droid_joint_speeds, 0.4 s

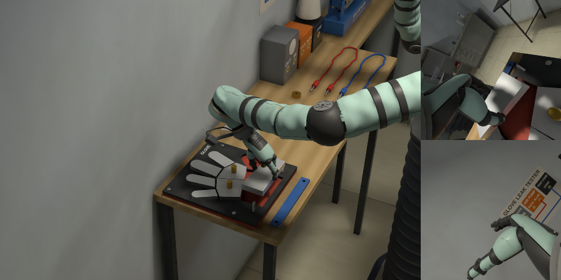R joints 44 15 -14 138 26 -91 149, 480 -72 482, 59 79 17, 81 -59 -5, 81, tips 13 -10 103, 18 89 104, 3 89 105. L joints 61 54 -64 63 152 -141 -117, 453 346 68, -3 -20 -98, 99 -16 1, 29, tips 11 -12 105, 12 -69 105, 6 -38 53. Torso joints 280. Base. Camera -44 1471 1096, 40 -69 -60, -87 -49 -2

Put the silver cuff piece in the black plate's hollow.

[0.00, 0.00, 0.00, 0.00, 0.00, -0.01, 0.00, 0.00, 0.000, 0.000, 0.000, 0.000, 0.000, 0.000, 0.000, 0.000, 0.000, -0.10, -0.11, 0.08, -0.14, -0.18, 0.03, -0.18, 0.83, 0.000, 0.000, 0.000, 0.000, 0.000, 0.000, 0.000, 0.000, 0.000, 0.000, 0.000, 0.000, 0.000]
